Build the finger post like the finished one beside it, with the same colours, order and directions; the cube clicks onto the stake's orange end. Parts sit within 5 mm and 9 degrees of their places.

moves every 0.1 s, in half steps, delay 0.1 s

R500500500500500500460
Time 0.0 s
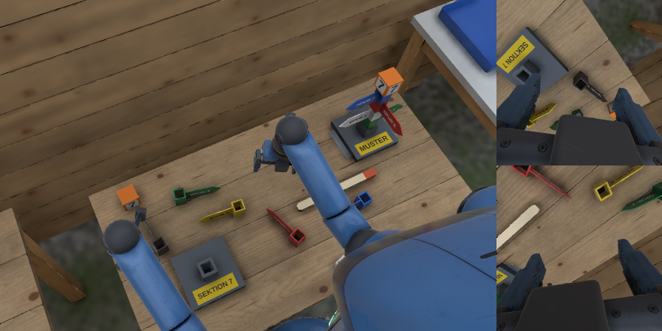C563 R528809401492599508400492500094e576777335 L441815335499600503408498540094e487780272

R501500498499504502460 L499502502500504500500
R499500496498510506460 L497504503501512498500
R496502494497516510500 L496508507501522496500
R494502492496524513467 L493512508502530494500
R494502492494530517500 L492514510502534494500
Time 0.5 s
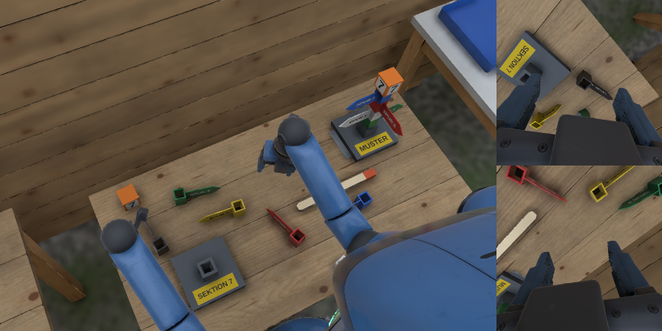C563 R527810400488599507401487509063e577777334 L440816337501600504414499551094e486779273

R495502490494530519500 L495514509504536495500
R495500490492530518500 L495512509504538495500
R497500491490530518500 L495510509504538493500
R496500492490530518500 L495510509504536493500
R494500492491530516500 L496512507506536496500
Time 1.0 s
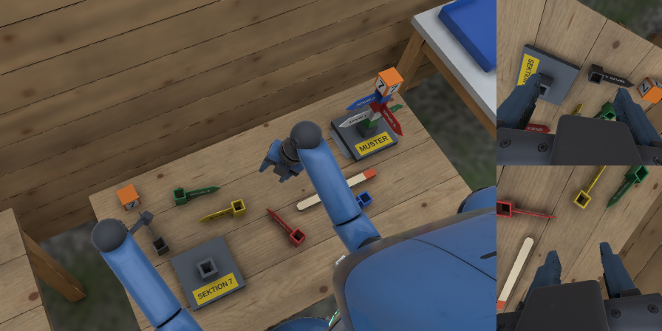C563 R526810398473596506412473538051e581779330 L438820339509599505436502577094e483778276

R495500490488528517500 L496510507506538496500
R495500490488528517500 L496508507506536494500
R495500488486528517500 L496508507506536494500
R495500490486528517500 L496508505508536496500
R497498491486528517500 L496506507508536496500
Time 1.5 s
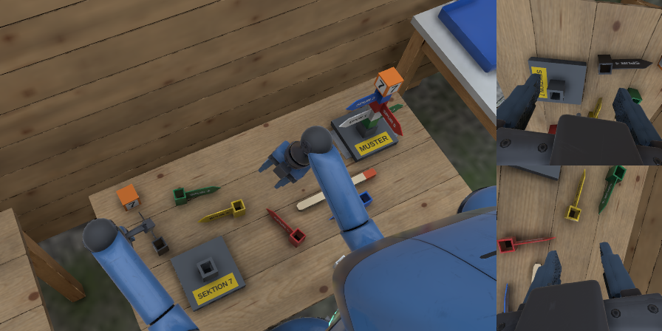C563 R524810395459591504431467564051e584780326 L437823341516598507467499594094e480777278

R497498491484528516500 L496506507508536494500
R495500490482528517500 L496504505508536494500
R495500490482526517500 L497504503508536494500
R495498488482526515500 L496504505510536495500
R495498490482526517500 L496504505512536495500
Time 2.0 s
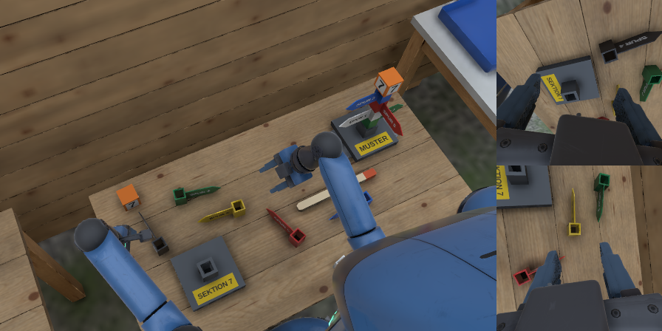C563 R523810392447584502456470584051e588781322 L436824343523597508501492600094e477775280

R497498491480524517500 L496504505510536495500
R497498491480524517500 L496502505510536495500
R496498492480524517500 L496500505512534495500
R497500491478524516500 L497502503512534495500
R495498490478522516500 L496500505514536496500
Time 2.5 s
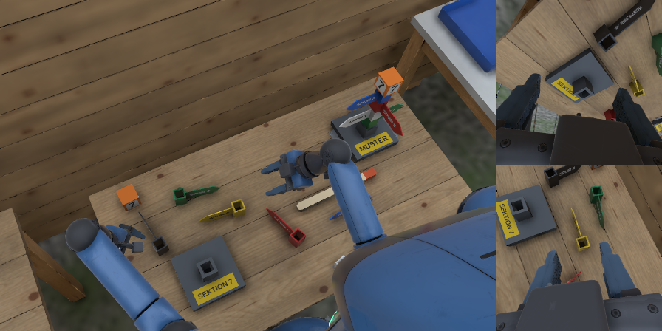C563 R522810390434576501481483597051e590782318 L435825344531595509534480592094e473773282

R495498490478520516500 L496500505514536496500
R497498491479518512500 L497500503514534496500
R498500493485514508500 L497500503514534496500
R499500496492508506500 L495500503514534496500
L494500504516534497500
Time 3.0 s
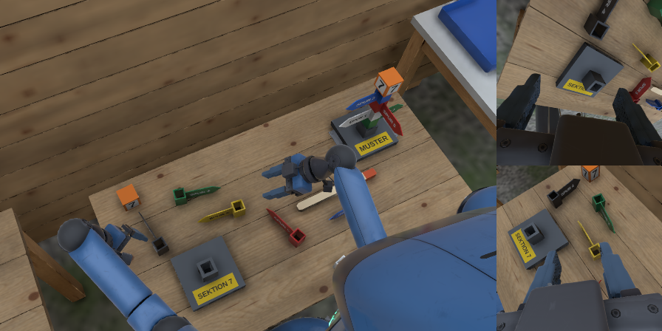C563 R521809388427568500499499600051e592783314 L434826345537592510561468572094e470771284

L497500503516534495500
L497500503516532495500
L496498505516532497500
L497498503518534497500
L497498503518534495500
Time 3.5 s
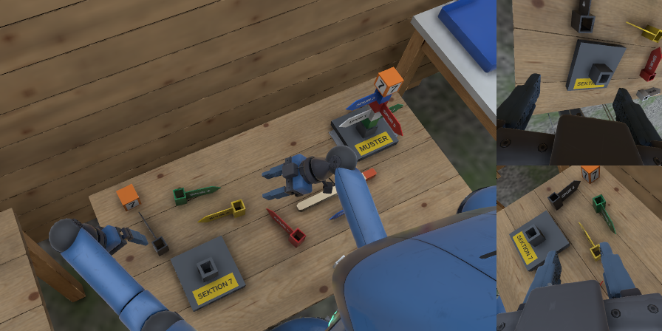C563 R521809388426567500499500600051e592783314 L433826346544589511578456544094e466769286

L495500503518532495500
L495498503518532497500
L497498503520532498500
L497498501520532496500
L497498501520530496500
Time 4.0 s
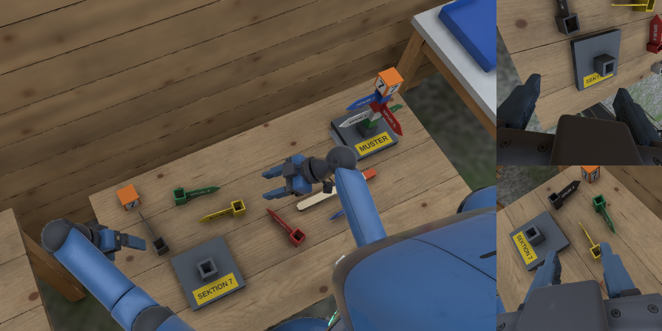C563 R521809388426567500499500600051e592783314 L432826347551585512585448509094e462766288

L497496503520530496500
L497496501522530497500
L496496501522530497500
L498496499522530497500
L497494501522530497500
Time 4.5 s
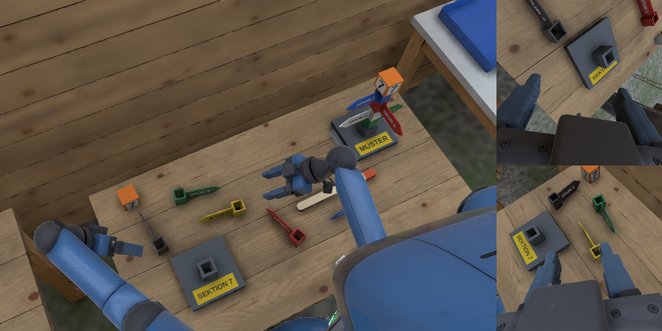C563 R521809388426567500499500600051e592783314 L431825348557581513581447474094e458763290

L497494501522530497500
L498494499524530497500
L501494498524528497500
L499492497524528497500
R500498500 L499492497524528497500
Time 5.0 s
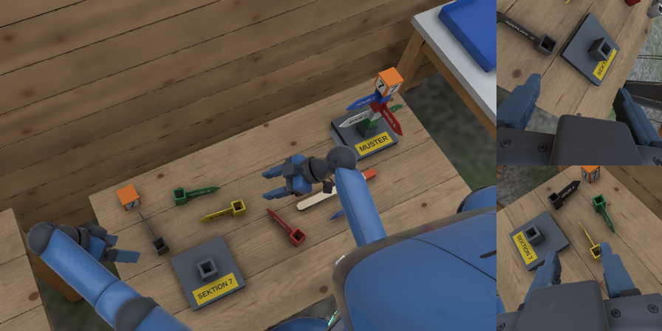C563 R521809388426567500499500600051e592783314 L430823348563576514567455441094e454760291

L499492497526528498500
L499490497526528498500
L499488497526528498500
L501490498527526496500
L499490497527526496500
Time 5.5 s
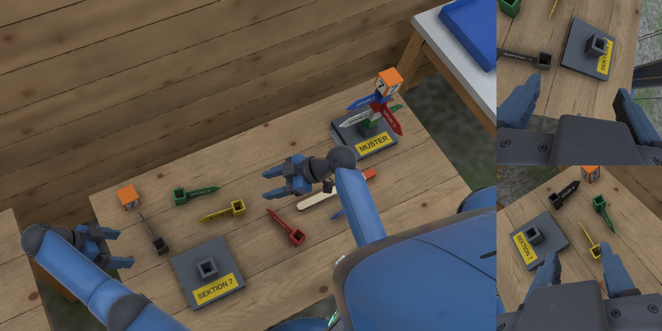C563 R521809388426567500499500600051e592783314 L430821347569571514547471416094e451757292

L499488496526526498500
L499486496526524498500
L499486496528524497500
L499488496524520497500
L499492496517516499500
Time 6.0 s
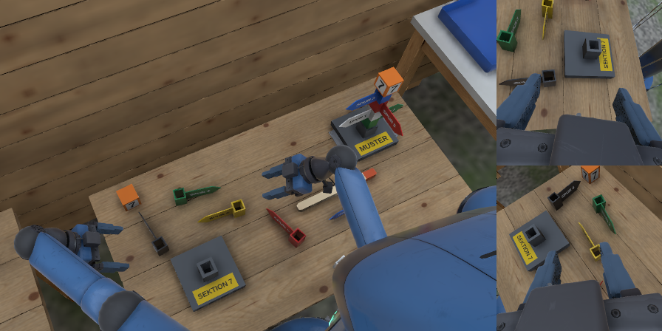C563 R521809388426567500499500600051e592783314 L430817346574565515525494403094e448754293

L499494497511510499500
hold
hold
hold
R500504500 L500504500
R500516500e500516500 L500516500e500516500
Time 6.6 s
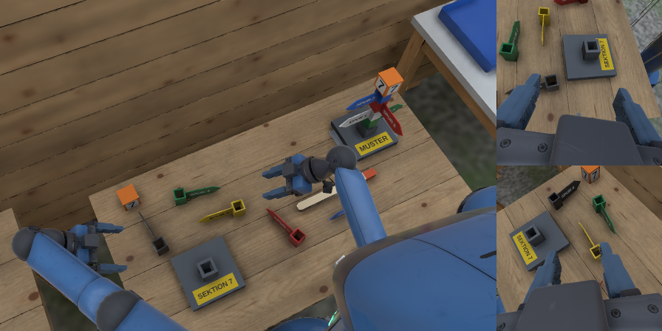C563 R521809388426567500499500600051e592783314 L429817346575564515519500402094e446752293

R501530498e499534502 L500530500e503536499
R501544498e500544500 L502544501e500544500
R500552500e500542500 L499552502e494536504
R500550500e500542500 L500550500e495536503
R500544500e500542500 L500544500e497538501
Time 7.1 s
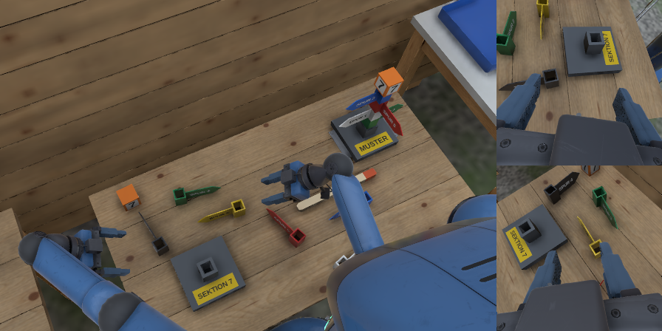C563 R521821388426567500499500600051e592791314 L429828346575564515519500402094e446760293

R500540500e499542502 L501540498e501542498
R500538500e499540502 L501538498e503542499
R500536500e499540502 L500538500e501542498
R501540498e500542500 L500540500e500540500
R500538500e500540500 L500536500e503544499
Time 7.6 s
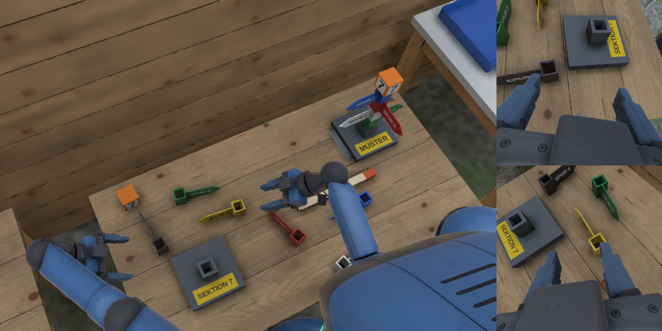C563 R521832388426567500499500600051e592802314 L429839346575564515519500402094e446771293

R500526500e499540504 L500526500e508550496
hold
hold
hold
hold
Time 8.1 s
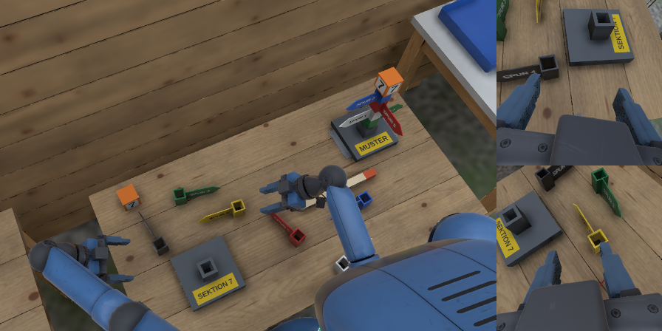C563 R521836388426567500499500600051e592810314 L429843346575564515519500402094e447780293

hold
R516508507501498496500 L499500508500492500500
R535516516504496489500 L499500516500484500500
R557524525506492481500 L496498520500476500500
R574528532511488474500 L493496521500470500500
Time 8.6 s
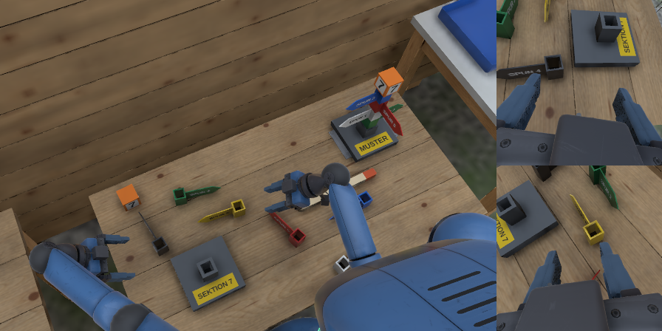C563 R526839390430571499497498600051e592809315 L429843348574564521527500404094e447781292

R584532538511486468500 L491494520500466500500
R590536540511486466500 L487492519500464500500
R593536543511484466500 L484490518500464500500
R595536544509484465500 L484490516502464501500
R596536542507484465500 L485490514502464501500
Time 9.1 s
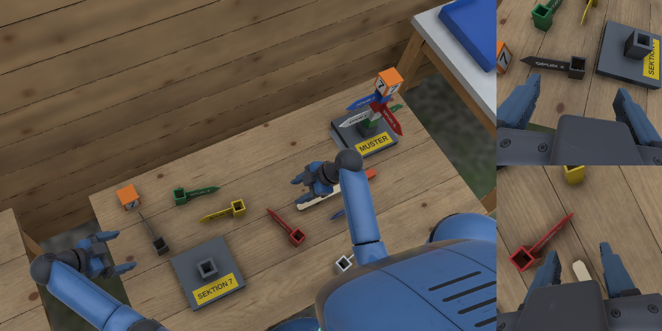C563 R550848401454589499481491598051e592808323 L425841353563565543557500418094e454789285

R596536542507482465500 L485490514500464500500
R595534544505482464500 L483492513500464500500
R594534541505482464500 L485492514501464498500
R590532540505482466500 L485492514501464498500
R582528537502484467500 L483492513500464500500
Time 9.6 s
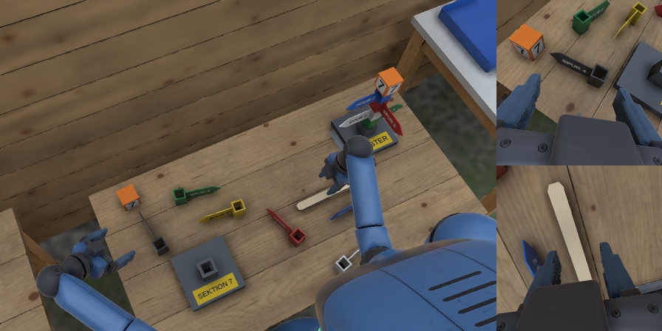C563 R575857412484599499463495593051e592806333 L421839357545564562581500442094e461796278

R564520529502488475500 L484492511502464501500
R544514521501492484500 L486494512502464501500
R524508510 L486494510500466500500
R508502502 L486492510500468500500
L487494508500474500500
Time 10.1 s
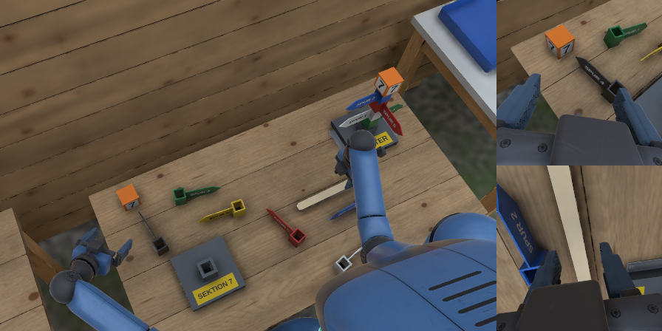C563 R588862418500600499455501589051e593804339 L417837360522564574596500472094e470802274

L492496506500482500500
L494498504500490500500
hold
hold
hold
R501516496
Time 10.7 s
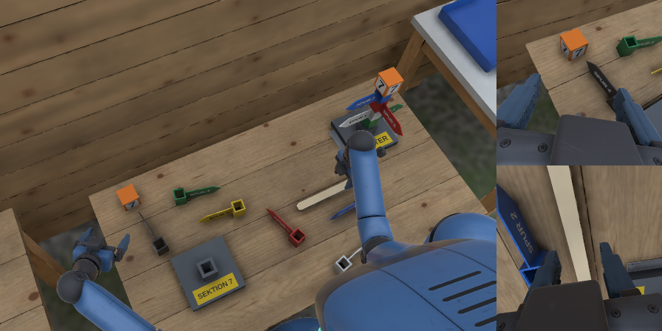C563 R588862418500600500455500589051e593804339 L415836362513564576599500483094e473803272

R504534493
R504550493500498500500
R504560495502498501460
R501556498502500501460
R500540500500500500460
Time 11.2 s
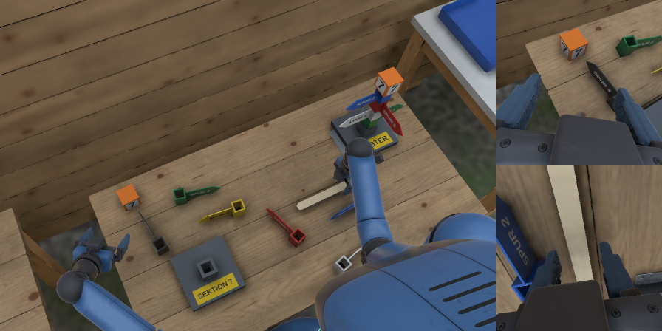C563 R589872417500600500454500589051e593805338 L415836362513564576599500483094e473803272

R500520500
R501506498500500500460
R501500498500500500471
hold
hold
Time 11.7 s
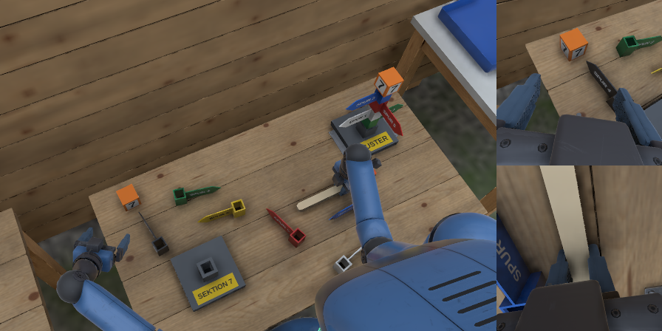C563 R589878417500600500454500589024e593804339 L415836362513564576599500483094e473803272

hold
R500482500
R500466500500502500500
R497460501499506502500 L501498498
R494460500499510504500
R486456498498520508500
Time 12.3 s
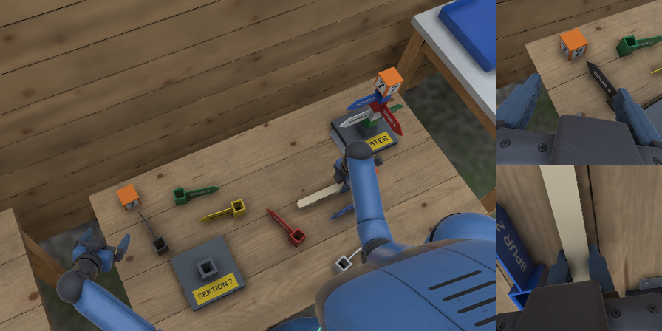C563 R589872417499600500456500590024e593805338 L415836362513564576599500483094e473803272

R476454496494528511500
R468454496491532514500
R461456496491534514500
R458460495489534513500
R454466491487532513500
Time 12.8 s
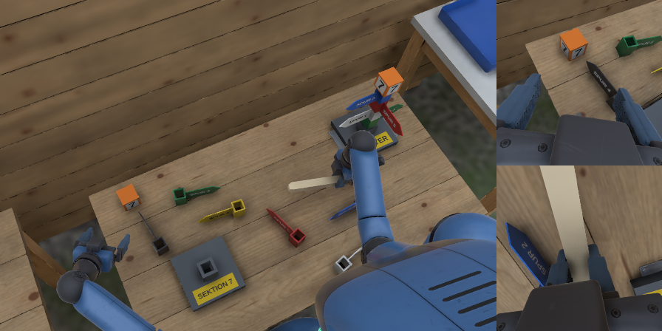C563 R583861416490599496478502597024e593804339 L415836362513564576599500483094e473803272

R453470489487532513500
R453474489487534513500
R453476489487532513500
R452478486486532512500
R453484483484532511500
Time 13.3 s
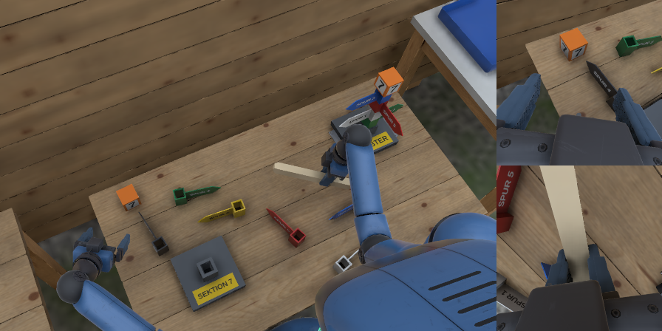C563 R569852413475596490511513598024e591804340 L415836362513564576599500483094e473803272

R454486481482532511500
R454488479482530511500
R456490479482530511500
R457492478480530510500
R456494475480530510500
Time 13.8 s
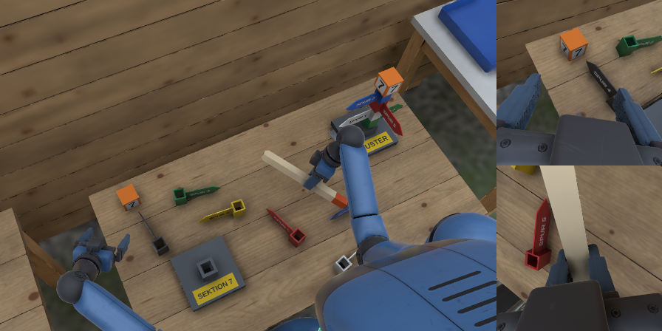C563 R556849408462591484538531587024e590804339 L415836362513564576599500483094e473803272

R456494473478530510500
R457492471478528510500
R457488471478528510500
R459486470476526509500
R460484468474526508500
